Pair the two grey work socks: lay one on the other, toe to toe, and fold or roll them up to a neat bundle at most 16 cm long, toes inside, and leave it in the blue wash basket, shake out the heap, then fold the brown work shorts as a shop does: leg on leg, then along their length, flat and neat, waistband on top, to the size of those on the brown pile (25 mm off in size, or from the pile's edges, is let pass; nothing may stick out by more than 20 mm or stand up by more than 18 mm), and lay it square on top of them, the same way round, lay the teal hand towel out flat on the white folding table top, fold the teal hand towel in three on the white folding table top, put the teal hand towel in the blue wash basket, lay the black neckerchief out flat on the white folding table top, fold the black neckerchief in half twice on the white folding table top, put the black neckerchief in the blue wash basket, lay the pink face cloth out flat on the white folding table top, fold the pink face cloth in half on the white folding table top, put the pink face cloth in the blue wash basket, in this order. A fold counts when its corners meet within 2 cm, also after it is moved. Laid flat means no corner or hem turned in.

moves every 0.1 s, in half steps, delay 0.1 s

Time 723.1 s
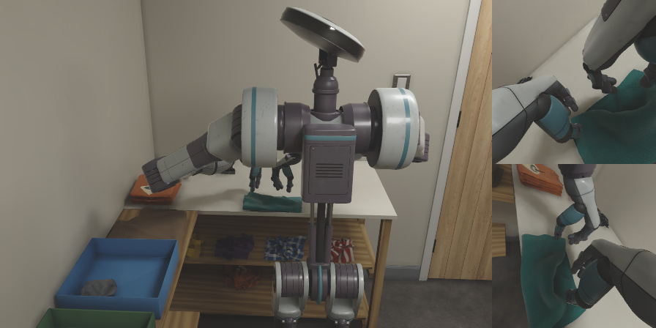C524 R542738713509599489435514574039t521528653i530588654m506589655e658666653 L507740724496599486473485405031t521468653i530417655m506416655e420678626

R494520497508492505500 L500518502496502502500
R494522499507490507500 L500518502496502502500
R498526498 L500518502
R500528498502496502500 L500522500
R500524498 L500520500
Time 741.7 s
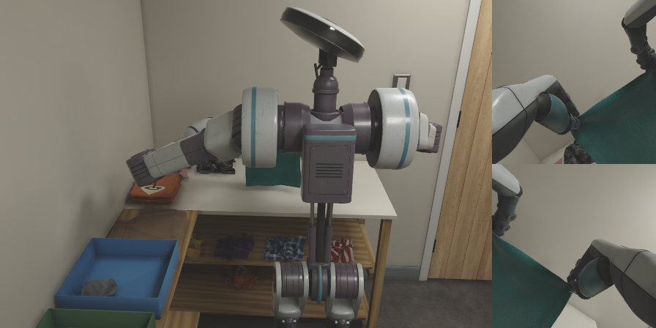C524 R558677741504581559499441581000t523546654i530562655m508560654e667655653 L503678745504581559488559420000t520454654i527433655m506436655e408668619

hold
hold
hold
hold
hold
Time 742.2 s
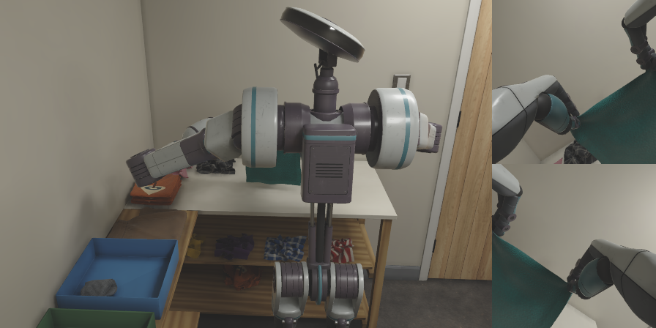C524 R558677741504581559499441581000t523546654i530562655m508560654e667655653 L503678745504581559488559420000t520454654i527433655m506436655e408668619

hold
hold
hold
hold
hold
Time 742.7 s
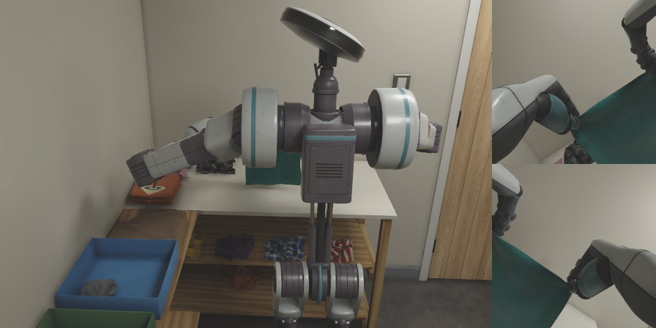C524 R558677741504581559499441581000t523546654i530562655m508560654e667655653 L503678745504581559488559420000t520454654i527433655m506436655e408668619

hold
hold
hold
hold
hold
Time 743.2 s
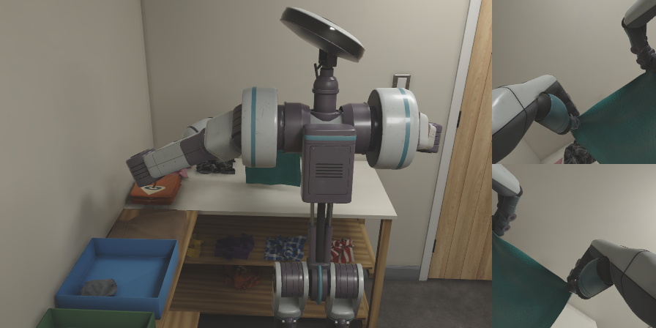C524 R558677741504581559499441581000t523546654i530562655m508560654e667655653 L503678745504581559488559420000t520454654i527433655m506436655e408668619

hold
hold
hold
hold
hold
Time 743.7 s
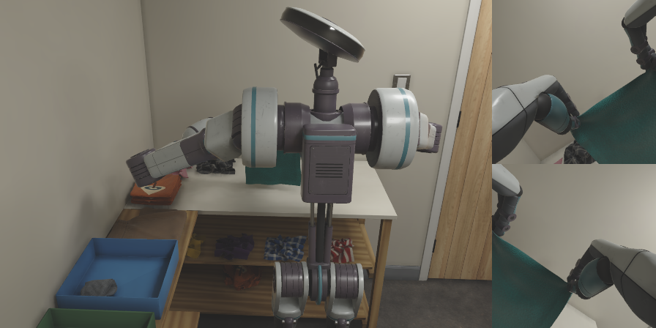C524 R558677741504581559499441581000t523546654i530562655m508560654e667655653 L503678745504581559488559420000t520454654i527433655m506436655e408668619

hold
hold
hold
hold
hold
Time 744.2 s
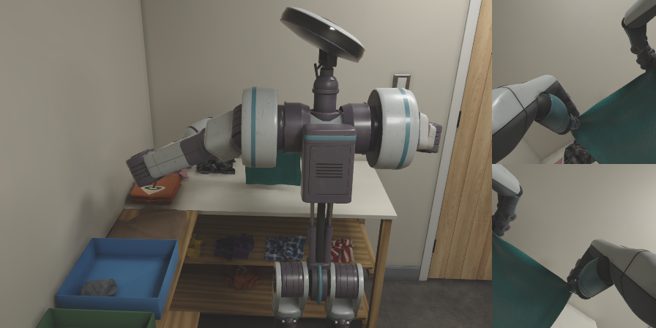C524 R558677741504581559499441581000t523546654i530562655m508560654e667655653 L503678745504581559488559420000t520454654i527433655m506436655e408668619

hold
hold
hold
hold
hold
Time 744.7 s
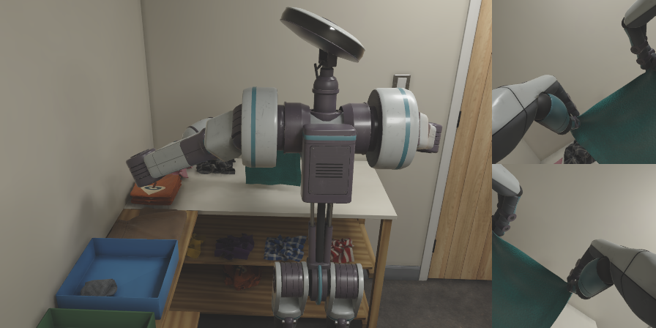C524 R558677741504581559499441581000t523546654i530562655m508560654e667655653 L503678745504581559488559420000t520454654i527433655m506436655e408668619

hold
hold
hold
hold
hold
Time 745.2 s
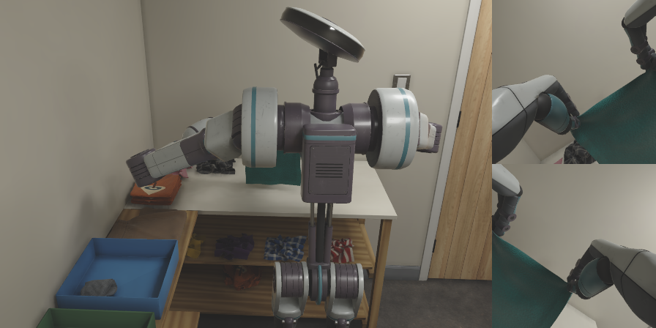C524 R558677741504581559499441581000t523546654i530562655m508560654e667655653 L503678745504581559488559420000t520454654i527433655m506436655e408668619

hold
hold
hold
hold
hold
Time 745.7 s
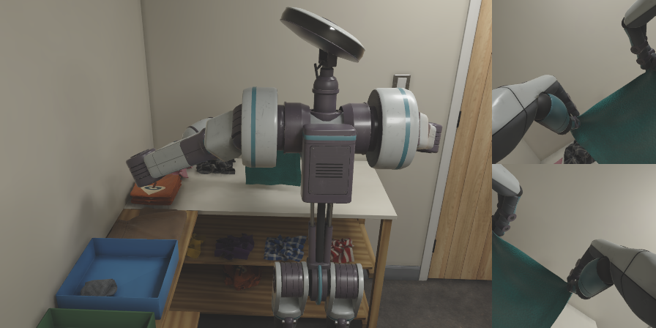C524 R558677741504581559499441581000t523546654i530562655m508560654e667655653 L503678745504581559488559420000t520454654i527433655m506436655e408668619

hold
hold
hold
hold
hold
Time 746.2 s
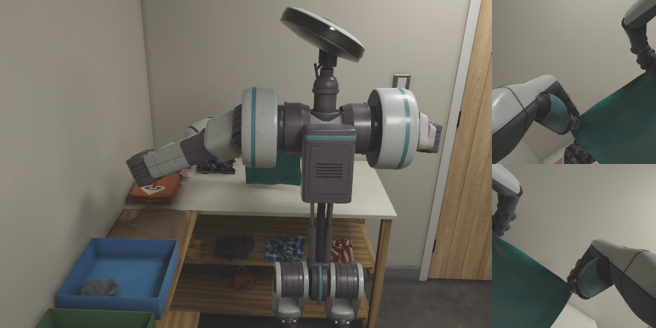C524 R558677741504581559499441581000t523546654i530562655m508560654e667655653 L503678745504581559488559420000t520454654i527433655m506436655e408668619

hold
hold
hold
hold
R501508492 L501504490
R500516482502498500500 L500512480
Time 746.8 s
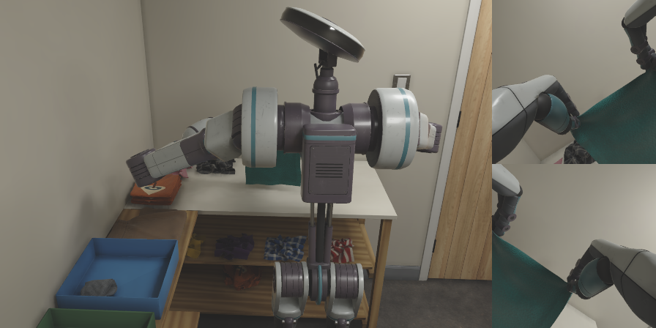C524 R558677741504581559499441581000t523546654i530562655m508560654e667655653 L503678745504581559488559420000t520454654i527433655m506436655e408668618

R499526468 L499522466502500502500
R498534458504500498500 L498530456504500502500
R496544449504500498500e506526482 L497540447504500500500
R495552443504500498500e506530480 L497548446504500500500
R497552444504500498500e506534478 L495552443504500500500
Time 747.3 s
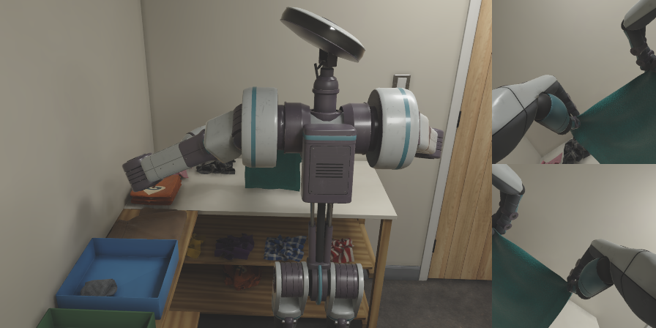C524 R558686731504579561498439579000t523546654i530562655m508560654e669662648 L503685734504580560488560421000t520454654i527433655m506436655e405671609

R497558444504500500500e504540476 L495556443504500500500
R497556444504500500500e502538476 L497554444504500498500
R497552442504500500500e500536476 L497552442504500498500
R495550441504500498500e498536474 L495550439504500500500
R495550439504500498500e498536474 L494550437504500500500
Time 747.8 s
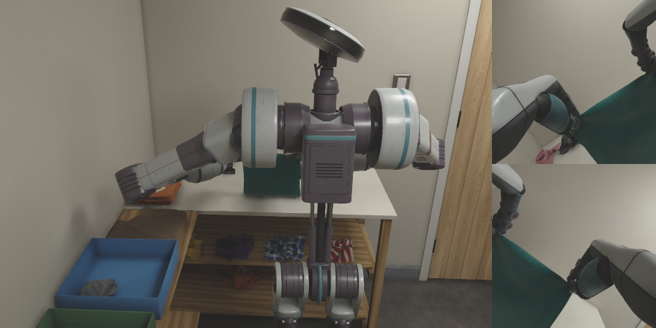C524 R557699716504577564498436577000t523546654i530562655m508560654e670671642 L502699719504577563488563424000t520454654i527433655m506436655e401674595

R496548437506500499500e496536474 L496546437506500501500
R496550435e496536474 L496548435e488502449
R496546435504502500500e496536474 L496546437504500500500e488498451
R496544435504502500500e494536473 L494542437504500498500e490498451
R496546433504500500500e494536473 L496544433504500498500e490500449
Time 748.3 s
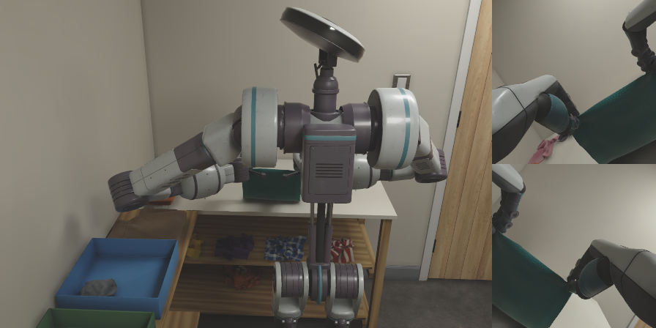C524 R556711700504574567498433574000t523546654i530562655m508560654e669681635 L500711703504575566488566426000t520454654i527433655m506436655e399674581

R496542433504500498500e494536473 L496542433504500500500e492498451
R496540433504500498500e495534471 L496538433506500501500e492496453
R496540433504500498500e492532473 L494538433
R495538439504500500500e492530475 L494536437502500500500
R497530447e492526477 L495530447502500500500
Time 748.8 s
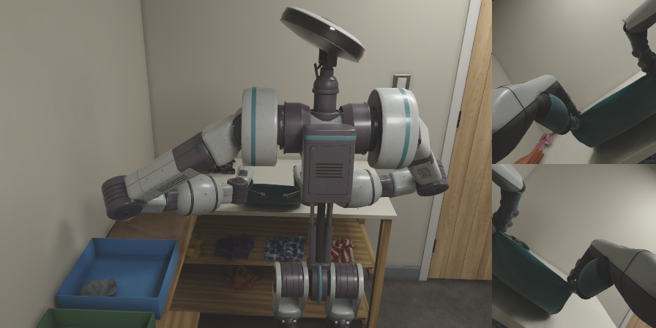C524 R555722682504572570497430572000t523546654i530562655m508560654e668689628 L499721686505572569488569429000t520454654i527433655m506436655e396673569

R498522460502500500500e494520481 L497522462504500500500
R498516472e495514488 L498516474
R499510486 L499510486
hold
hold
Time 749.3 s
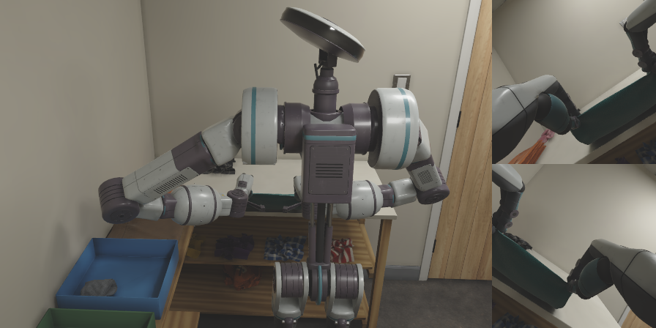C524 R554726674504571571497429571000t523546654i530562655m508560654e667692625 L499726678505571571488571430000t520454654i527433655m506436655e396673565

hold
hold
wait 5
R500496504496500500500 L500496504496500500500
R501492508492500499500 L501492510490500499500
R501486516484502501500 L500488518484500501500
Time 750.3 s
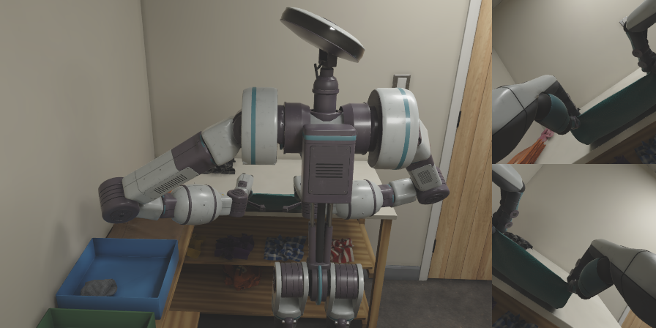C524 R554726675504573569497431573000t523546654i530562655m508560654e667692625 L499725679505573568488568428000t520454654i527433655m506436655e396672567

R502484522478502502500 L502486522478500502500
R502480528474500502500e506476521 L502484526474500502500
R502480528472500502500e508472525 L502482528470500501500
R502480528470500501500e504472524 L502482528468500501500
R502482528468500501500e504474522 L502484526468500503500
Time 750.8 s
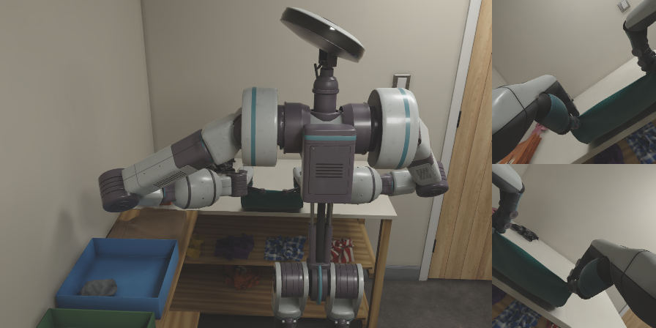C524 R554722681504586550499450586000t523546654i530562655m508560654e668686630 L499722685504587549487550414000t520454654i527433655m506436655e394667577

R502484526468500503500e504474522 L502486526468500503500
R502486526468502503500 L504488524468500501500
R504488526468502503500 L504490524468500501500
R504490526468500501500 L502492524468500501500
R502490526470500501500 L502492526468500503500
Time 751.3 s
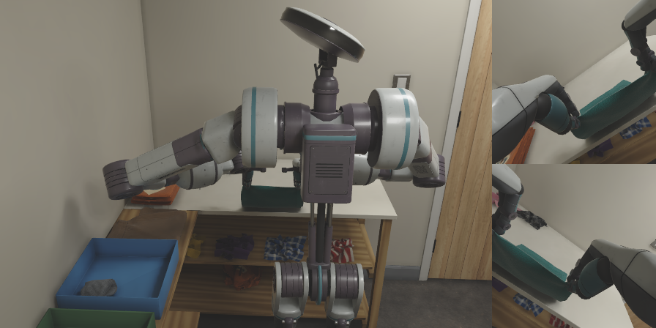C524 R555719686502597524500476597000t523546654i530562655m508560654e668681635 L499719690502597523487523404000t520454654i527434655m506436655e396666591

R502492524470500503500e498474524 L502492524468500503500
R502494524468500503500 L502494524468500501500
R502492524470500503500 L500494522470500501500
R500494520472500502500 L502496520472500502500
R502496518476500502500 L501498516476500502500
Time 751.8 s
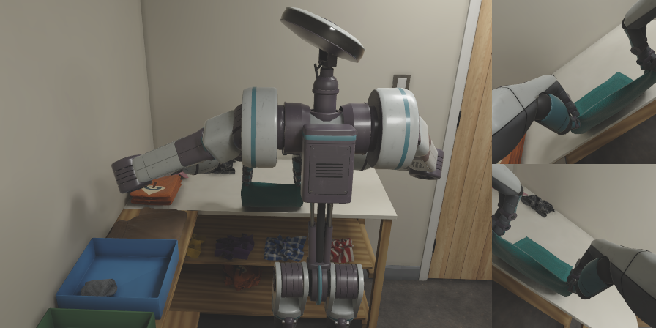C524 R555718691500600497501503600000t523546654i530562655m508560654e667676641 L500718695500600496487496401000t520454654i527434655m506436655e400667604

R501498512482500502500 L501498512482500502500m501512494
R501500508486500501500 L499498508486500503500
L502500504
hold
hold
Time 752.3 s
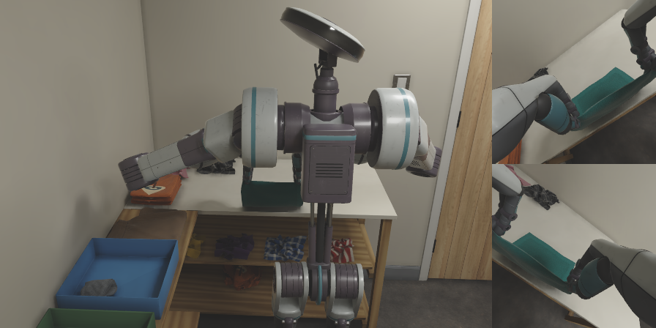C524 R555717693500599486500514599000t523546654i530562655m508560654e666675642 L500718697499599486487486402000t520455654i527434655m506436655e403668609

hold
hold
hold
hold
hold
hold
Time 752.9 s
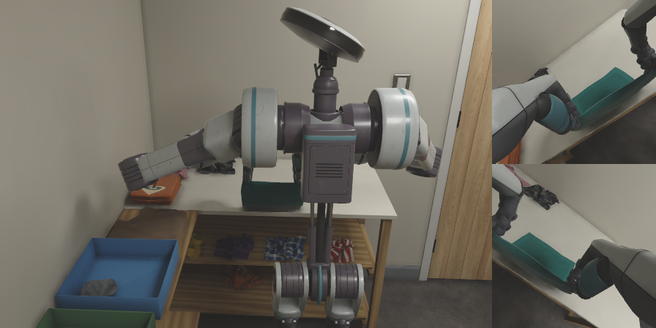C524 R555717693500599487500513599000t523546654i530562655m508560654e666675642 L500718697499599486487486402000t520455654i527434655m506436655e403668609

R500500496504500500500 L499500494504500498500
R501500490510500499500 L499500490510500499500
R500502480518500500500 L498500482518500500500
R498504474524500498500 L498502476526500498500
R497508468530498499500e512512481 L497506468530500497500
R497508466534498497500 L497506464534500497500e469482439
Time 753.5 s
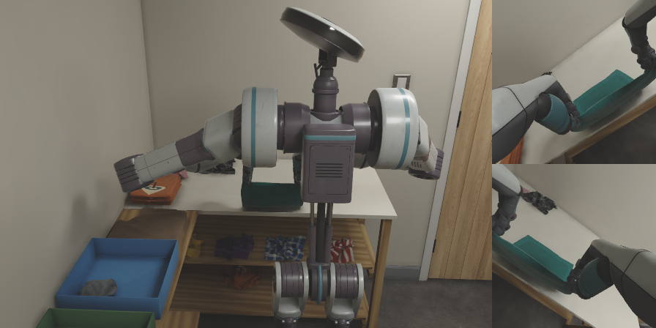C524 R555718689500600501500499600000t523546654i530562655m508560654e668677639 L500718693500600501486501401000t520454654i527434655m506436655e398666600

R497510464536500497500 L497508464536500497500e473482437
R497514462536500497500 L499512464536500497500
R497514464536500497500 L499512464536500497500
R497518462534500497500 L497516462536500497500
R497518464536500497500 L497516464538500497500
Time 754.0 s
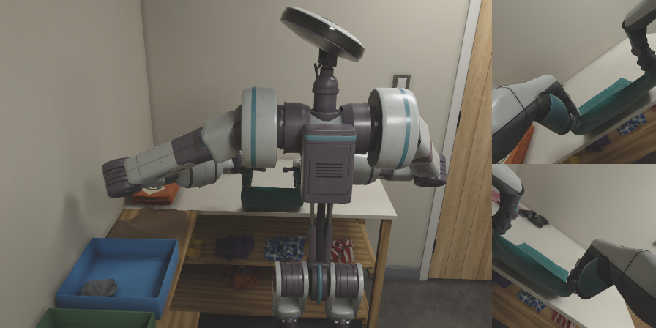C524 R555721681502595532499468595000t523546654i530562655m508560654e669684632 L499721685502595532487532406000t520454654i527434655m506436655e393664584

R497522464536500497500e494530475 L497520466538500497500
R497526464536500497500e492530477 L497524466536500497500
R497528466536500497500e490532477 L497528466536500497500
R499528468534500497500e488530477 L497526470534498497500
R498526472528500498500 L496524474530498499500
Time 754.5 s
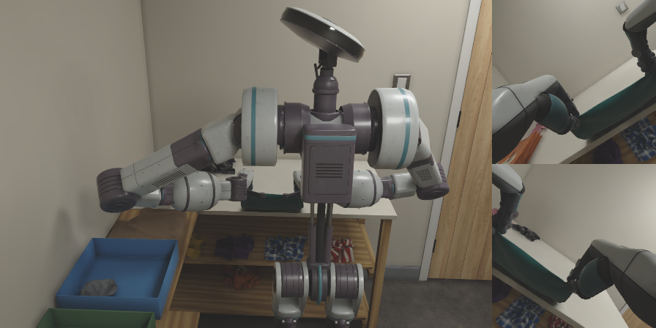C524 R554726673504580561498439580000t522546654i530562655m508560654e667692625 L499725677505580560487560421000t520454654i527433655m506436655e394670568

R498518480522500498500 L498520482522500498500
R499514486514500499500 L497516486516500499500
R499508494508502499500 L499508494
hold
hold
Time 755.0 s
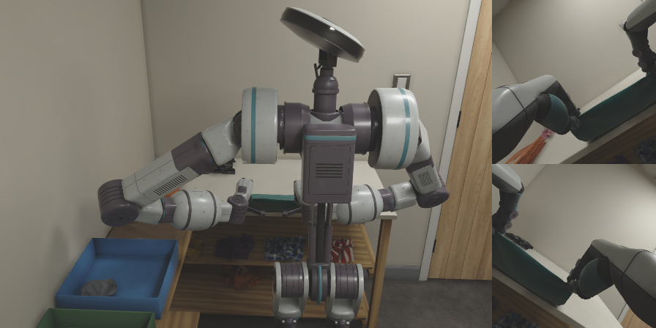C524 R554729670505569572498428570000t522546654i530562655m508560654e665695623 L498729673505570572488572431000t520454654i527433655m506436655e396673562

L500500500
hold
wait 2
R502500504496500500500 L500500504496500500500
R501498510490500501500 L501498510490500501500
R503498516482500502500 L501496516482500502500
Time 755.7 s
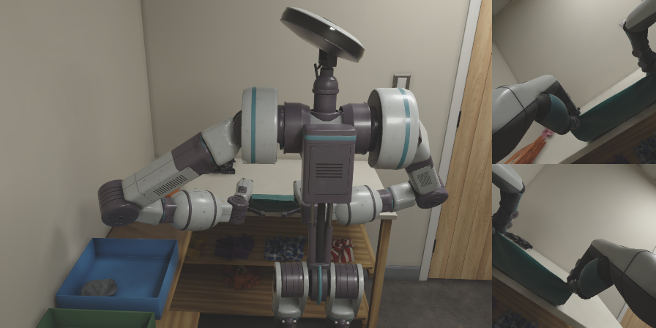C524 R554729670505571570498430571000t522546654i530562655m508560654e666695623 L498729674505571570488570430000t520454654i527433655m506436655e396673563

R502496522474498502500e511478515 L502496522476500502500
R503496530470498501500e512472523 L503496528470500501500
R503494536466500501500e510472525 L503498532466500503500
R503498536464500503500e508474521 L501498536464500503500
R503494538464500503500e508470523 L503496538464500503500
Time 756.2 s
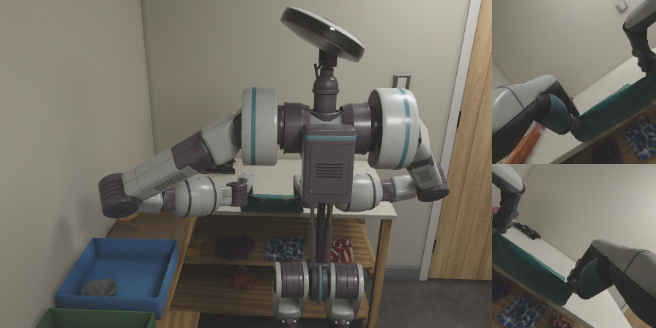C524 R554729676504586550499450586000t522546654i530562655m508560654e668689628 L499729680503586551487551415000t520454654i527434655m506436655e395670574

R504496541464500503500e508470525 L505498539462500503500
R504498545464500503500e503470528 L504498541462500503500
R504500547462500503500e502470528 L504498547464500503500
R504498551464498503500e499468530 L502500548464500503500
R503500553464500503500e497468530 L504502549464500501500
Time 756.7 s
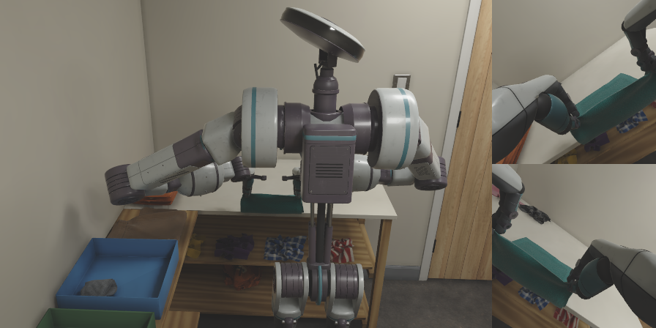C524 R555729686502598520500480598000t523546654i530562655m508560654e669681635 L500728690501598521487521403000t520454654i527434655m506436655e398670592

R503502553466500503500 L504504551464500501500
R503502556468500503500 L503504554466500501500
R505508559468500501500 L503508554468502503500
R504512563470500501500 L505512557470500503500e542512574
R504510563472500503500 L505512559470500501500
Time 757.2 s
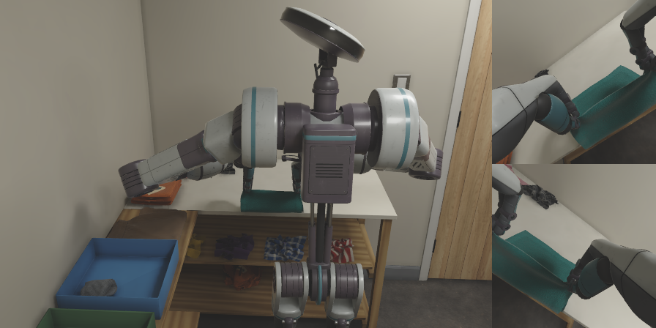C524 R556730699500600490500510600000t522546654i530561655m508560654e665675642 L500730702499600491486491401000t520455654i527434655m506436655e407673610

R505516559476500504500 L505516557474500502500
R505520555480500502500e478488524 L505520553480500500500
R504522547484500501500e478490522 L504522547486500501500
R502520540488500501500 L502520540490500501500
R501518530492500501500 L501518530492500501500
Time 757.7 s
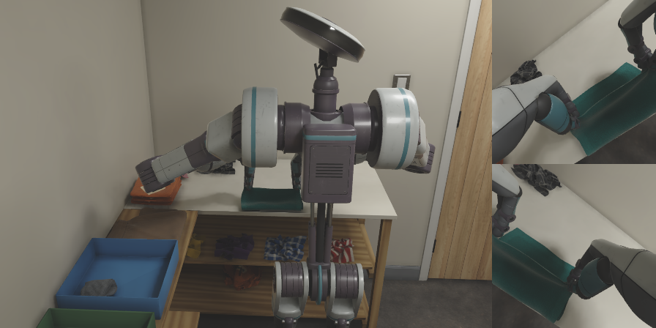C524 R556735712498596470499529596000t522546654i530561655m508560654e659673648 L502735715498596471486471405000t520455654i527434655m506436655e418677624

R504514520496500500500 L500514520494500501500
R501506510498500500500 L501508510
R500502502
hold
hold
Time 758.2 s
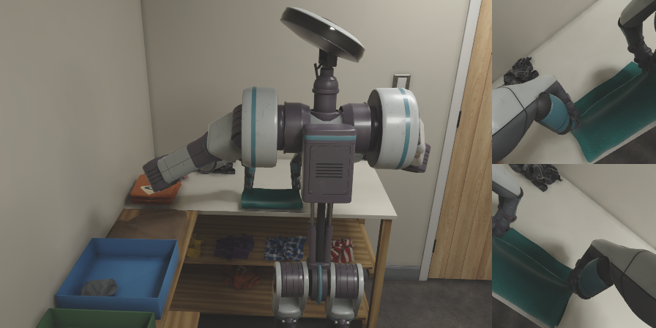C524 R557737716498594467499533594000t522546654i530561655m508560654e657673649 L502737719498595468486468406000t520455654i527434655m506436655e420678626

hold
hold
hold
R500500502
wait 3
R502502504 L500502504498500500500
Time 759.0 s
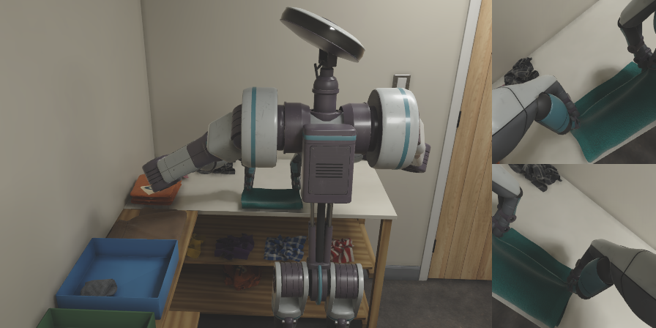C524 R557737716498594467499533595000t522546654i530561655m508560654e657673649 L502737719498595468486468406000t520455654i527434655m506436655e420678626

R501504508498500500500 L499504510
R503508516496500500500 L501508516496500500500
R502510520496500500500 L502510522496500500500
R502512524496500500500 L502514526494500499500
R502514524494500501500 L500518526494500501500
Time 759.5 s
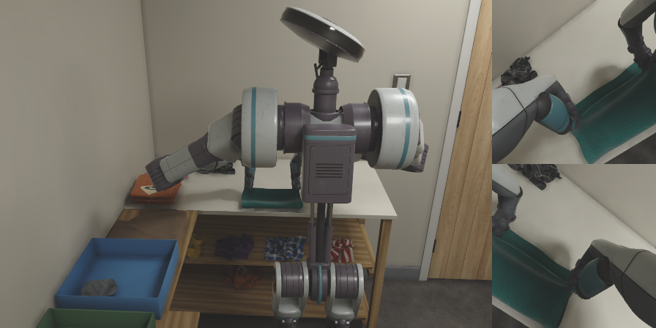C524 R557739720498594465499535594000t522546654i530561655m508560654e655673650 L502739723498594465486465407000t520455654i527434655m506436655e424679630

R504518524 L502520524494500501500
R502520522496500500500 L502520522496500502500
R502520520496500500500 L502520520496500500500
R501518516496500500500 L501520516496500500500
R501518512496500500500 L499516512
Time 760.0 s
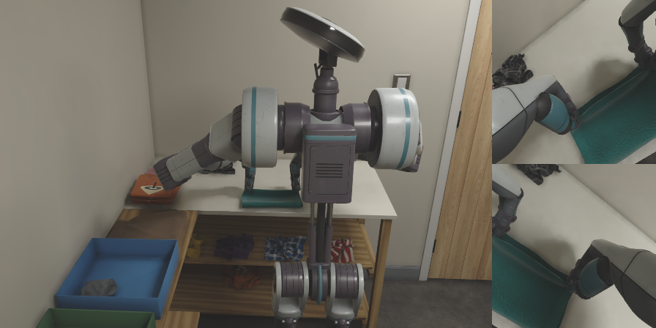C524 R558744725498592461499539592000t522546654i530561655m508560654e650674652 L502744728498592460487460409000t520455654i527434655m506436655e429680634

R499512508 L499512508498500500500
R502506504
hold
hold
L500500500
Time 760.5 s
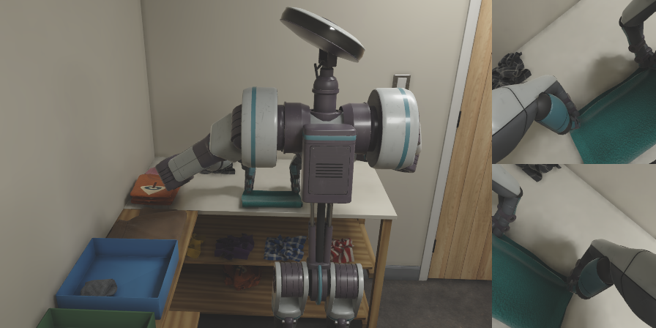C524 R558746726498591460499540592000t522546654i530561655m508560654e649674652 L502746729498591459486459410000t520455654i527434655m506436655e430681635

hold
R500500500t503531487i498481491m499492495 Lt505467486i501520491m500509494
Rt501515494i499499499m498504498 Lt503484493i502506496m500499497
Rt499496499i499513500m499512499 Lt502503498i503490500m500487500
Rt499488500i499517501m500519501 Lt502510500i504485501m500483501
Rt499484501i499520500m500519501 Lt501513500i503485500m500484501
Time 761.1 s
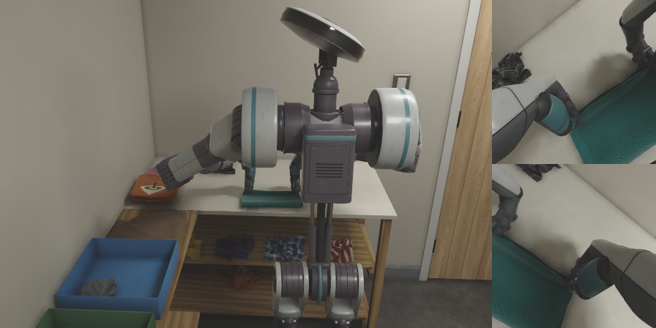C524 R558746726498591460499540592002t522547652i530569655m506568653e649674652 L502746729498591459487459410006t521455652i528429654m506429654e430681635

Rt500490501i500510499m500511501 Lt500509501i502491500m500493500
Rt500497500i500502499m500503500 Lt500503500i501498500
Lm500501500
R500498502504500500500t500501500 L502498502504500500500
R499494506510502501500i500499500e512494499 L501496508512500501500
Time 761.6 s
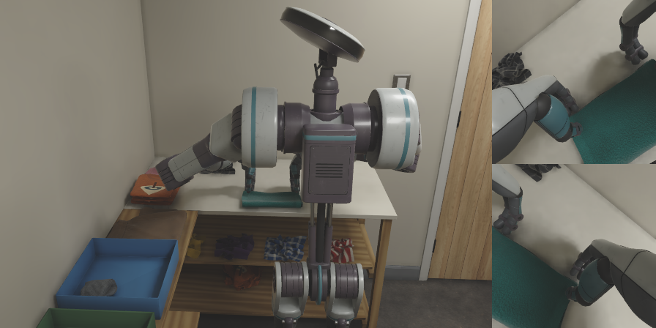C524 R558746726498592460499540592027t521534653i530582655m506582654e649674652 L502746729498591459487459410027t522466653i530418655m506418654e430681635

R501492512516502499500 L501494514516500499500
R500490518516500499500 L503492516516500499500
R500492520514500499500 L502492520514498499500
R500492520512500499500 L502492520514500499500
R500488518512500499500 L500488520512500499500
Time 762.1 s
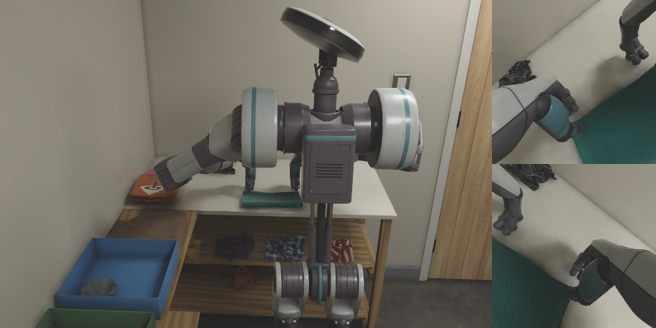C524 R558744731498596471500529596026t521535653i530581655m506582654e651673652 L503744734498596471487471405027t522466653i530419655m506419654e429681633

R501484516512500499500 L501484516512500499500
R501478510514500499500 L501478510512500499500
R502476502514500499500 L500476502514500499500
R501470490514500499500 L498470496516500499500
R498462482518500500500 L497464486520500500500e466488473
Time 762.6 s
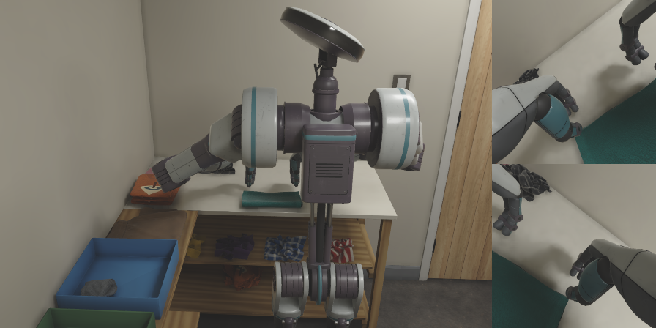C524 R558739734499598483500517598026t521535653i530581655m506582654e654672651 L503739737499598483487483402027t522466653i530419655m506419654e426680630

R497464468524500498500 L498464474524500498500
R498474454530500497500 L496472459528500497500
R496486437532500497500e537518467 L495484441530500497500
R495490425532500499500e535522463 L495490425532500497500
R493494419532500499500e530526458 L495492417534500497500
